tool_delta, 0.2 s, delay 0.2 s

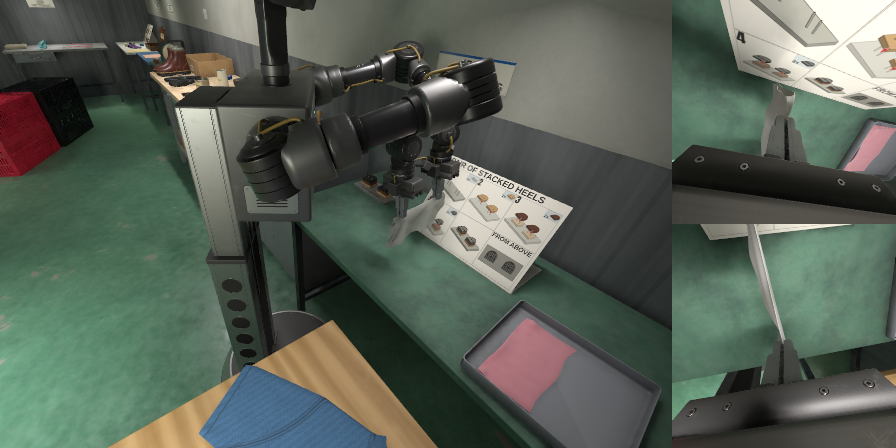R 213 524 785, 11 99 -7, 64 -13 -76, 2. L 350 525 900, 9 99 -11, 64 -14 -76, 2. Base. Camera 723, 2 59 81, 100 -3 0

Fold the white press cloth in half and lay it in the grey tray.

R497502501500500501503 L499503501500501500502 B505500389
